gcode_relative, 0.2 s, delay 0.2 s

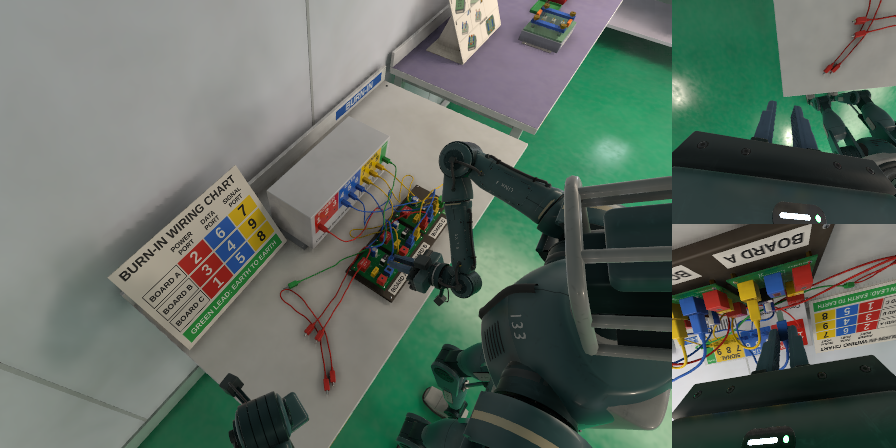R 392 -141 102, 90 -5 -44, 6 100 1, 13. L 381 380 292, 8 -3 -100, -38 -92 0, 22. Base. Camera 251 398 1055, 30 -48 -82, -84 -54 1

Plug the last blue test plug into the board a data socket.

T1 G91 G1 X-0.3 Y0.5 Z-3.1 A-0.1 B-0.3 C0.0 S7.4
